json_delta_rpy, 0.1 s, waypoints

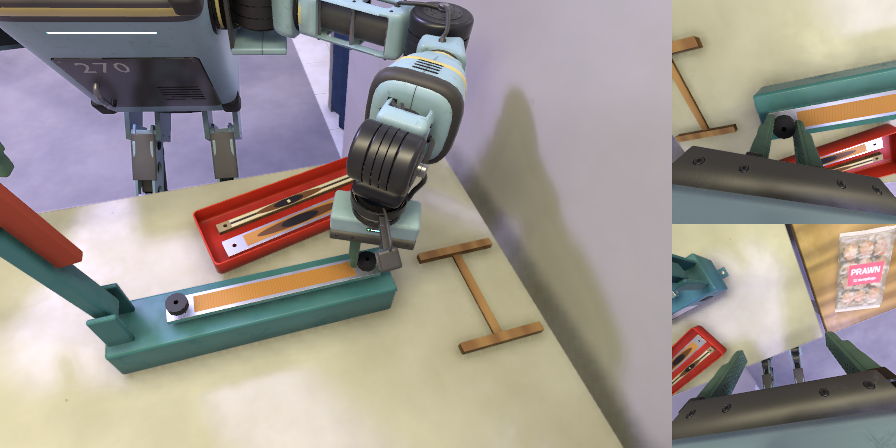R 464 -115 243, 0 0 -100, 0 -100 0, 110. L 538 407 103, 0 0 -100, -23 -97 0, 27. Base. Camera 874 311 636, -60 8 -79, 8 100 4

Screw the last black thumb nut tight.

{"right": {"position": {"x": 0.1, "y": -0.2, "z": -0.2}}, "left": {"position": {"x": -0.5, "y": -0.5, "z": 0.4}, "rotation": {"roll": 0.3, "pitch": 0.3, "yaw": -15.8}, "grip": 0.00}, "base": {"forward": -0.1, "left": 0.1, "turn_left": 0.0}}
